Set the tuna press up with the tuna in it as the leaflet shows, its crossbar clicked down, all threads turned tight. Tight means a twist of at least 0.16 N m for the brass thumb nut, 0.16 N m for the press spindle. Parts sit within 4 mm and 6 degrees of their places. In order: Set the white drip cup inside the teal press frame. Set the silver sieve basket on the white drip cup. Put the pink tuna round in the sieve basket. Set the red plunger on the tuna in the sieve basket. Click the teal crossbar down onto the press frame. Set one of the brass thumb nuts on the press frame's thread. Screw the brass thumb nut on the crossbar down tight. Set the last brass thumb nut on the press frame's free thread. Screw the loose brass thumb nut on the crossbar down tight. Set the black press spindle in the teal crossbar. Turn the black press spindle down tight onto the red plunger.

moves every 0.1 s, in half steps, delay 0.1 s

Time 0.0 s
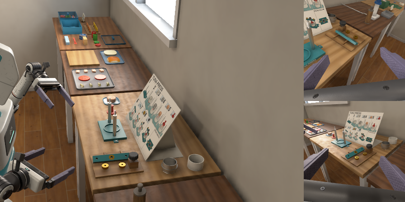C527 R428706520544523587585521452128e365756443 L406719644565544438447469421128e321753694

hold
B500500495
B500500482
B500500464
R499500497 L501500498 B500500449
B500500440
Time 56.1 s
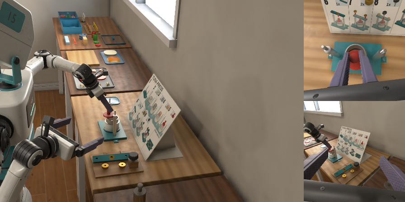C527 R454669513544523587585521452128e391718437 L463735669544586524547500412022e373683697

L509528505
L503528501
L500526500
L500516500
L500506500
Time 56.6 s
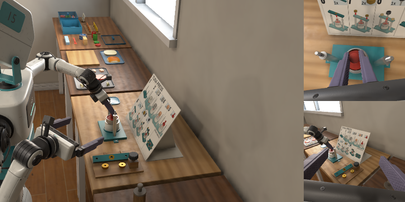C527 R454669513544523587585520452128e391718437 L465742670545586524547500412022e373685697

hold
hold
L498502501500500500515
hold
hold
L500500500
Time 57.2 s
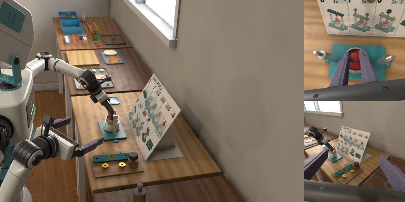C527 R454669513544523587585520452128e391718437 L465743670545586524547500412022e373685697

hold
hold
hold
hold
L489480494
L476460484
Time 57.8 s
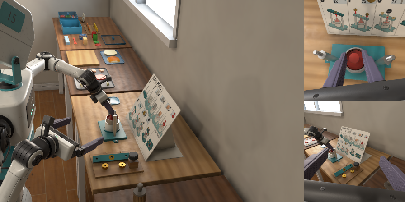C527 R454669513544523587585521452128e391718437 L464741670545586524547500412037e373684697

L458456467
L448464448501500502503
L467486425505502513500e569504484
L499506408513504525506e639518464
L519516399516504528500e666518440
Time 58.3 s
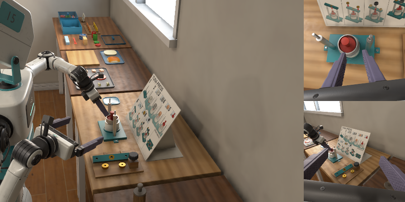C527 R454669513544523587585520452128e391718437 L457735651535589529545511411043e386684694

L523518398514504529500e656502423
L523518398513504527500e640476410
L525520399513504525505e622458402
L526520401511504526500e606448394
L525518399509504527500e588446384
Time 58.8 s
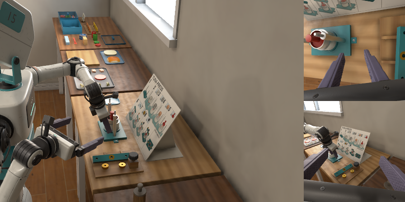C527 R454669513544523587585520452128e391718437 L463740626515591539537531413048e422678669

L523518399507504527500e576450374
L523518399507504527504e560456367
L525516403506504526500e545464362
L524516410505504524500e529478367
L520510427503504518500e516492392
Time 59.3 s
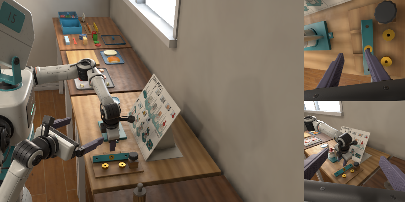C527 R454669513544523587585521452128e391718437 L469745600493588546525546415052e438667632

L514506451502502510500e507506428
L507504475500500504500e501510471
hold
hold
hold
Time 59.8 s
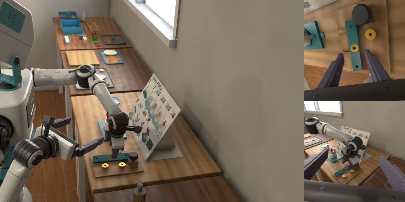C527 R454669513544523587585520452128e391718437 L471745593488588547522548415052e439668622

L497518510500502500493
L495536519500502500485
L495542524497500499500
L495542524
L494538522
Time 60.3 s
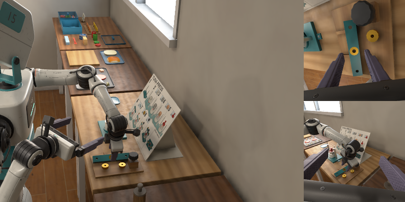C527 R454669513544523587585520452128e391718437 L470754598489588546521547414037e439672627

L496532517
L497528514
L497526514
L497514510
hold
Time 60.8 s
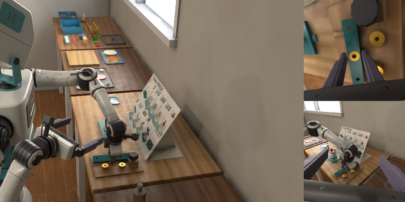C527 R454669513544523587585520452128e391718437 L469761601489588546521547414037e439675630

hold
L500502500500500500462
hold
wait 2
L500498500
L501480497
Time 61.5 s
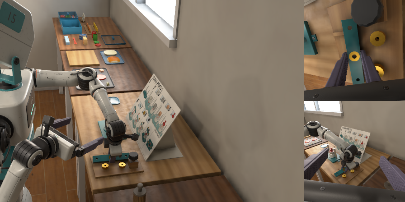C527 R454669513544523587585520452128e391718437 L469761601489588546521547414032e438675630

L501462493
L503454490
L501458493
L502474495
hold
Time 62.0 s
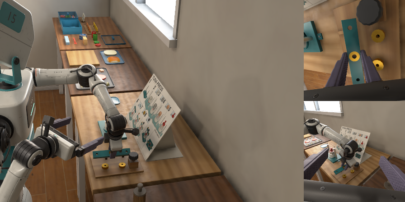C527 R454669513544523587585520452128e391718437 L469752600489588546521547414032e438670630

L500498500
hold
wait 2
L493492516495510504500
L485484532490520508500
L476474553486532512500
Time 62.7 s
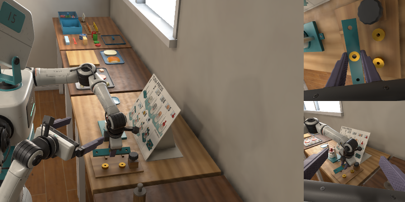C527 R454669513544523587585521452128e391718437 L468750602490589544516545412032e437668635

L471468566483540516500
L469464571481544517500
L465464573481546517500
L465464573480548515500
L466464575479550513500
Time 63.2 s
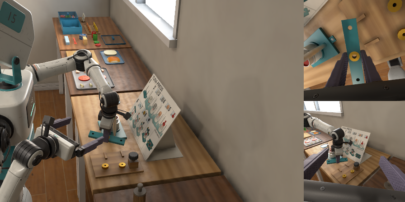C527 R454669513543523587585521452128e391718437 L460742620493595531474528408032e424662664

L466464575481550512500
L466462575482550509500
L466462575483550507500
L466462575483550505500
L466462575483552505500
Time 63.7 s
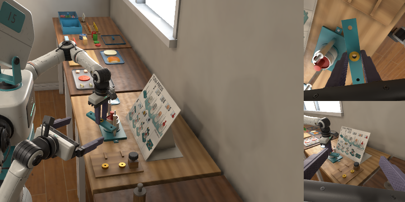C527 R454669513543523587585521452128e391718437 L451732641497599516432509428032e399663687

L468462574484552504500
L468464569486550502500
L470468564487544499500
L477476549489534500500
L485484532494524500500
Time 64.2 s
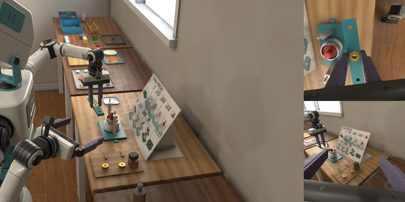C527 R454669513543523587585520452128e391718437 L442722660500600501407500464032e377668696

L495490515
hold
L500500500
L500500500
L503500501
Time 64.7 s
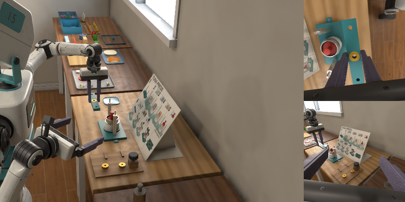C527 R454669513544523587585520452128e391718437 L441721663500600499404500471032e375668696

L522500506e514492497
L544500512500502500500e529486492
L559500517e537484489
L564502519
L564502519
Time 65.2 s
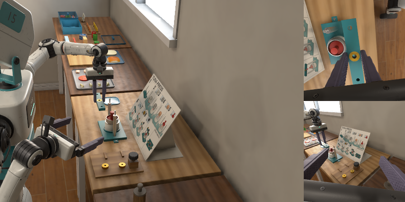C527 R454669513544523587585520452128e391718437 L451721666499600499404499472032e384665694

L561502518
L547506513
L529510508501500497500
L513508505
hold
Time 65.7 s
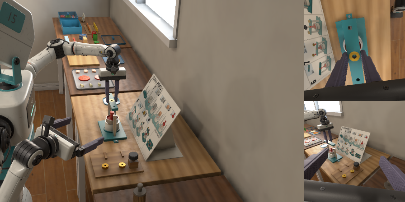C527 R454669513544523587585520452128e391718436 L463723669500600499404500472032e392665691

hold
L499498498
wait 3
L500496500
hold
hold
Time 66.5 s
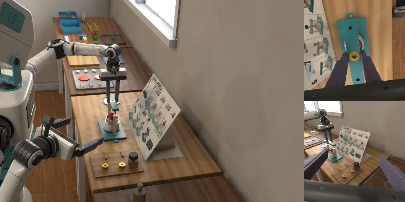C527 R454669513544523587585520452128e391718437 L463723669500600499404500472032e392665691

hold
L499502498
L499506498
L500510500
L500510500
L498510501
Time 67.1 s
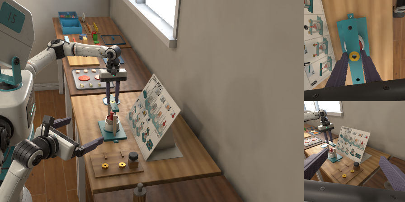C527 R454669513544523587585520452128e391718437 L463725669500600499404500472032e392665691

L498508501
hold
hold
hold
L500510500
L500522500
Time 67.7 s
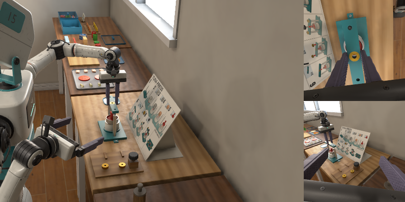C527 R454669513544523587585520452128e391718437 L463727669500600499404500472032e391666691

L500524500
L500516500
L500512500
L500512500
L500518500
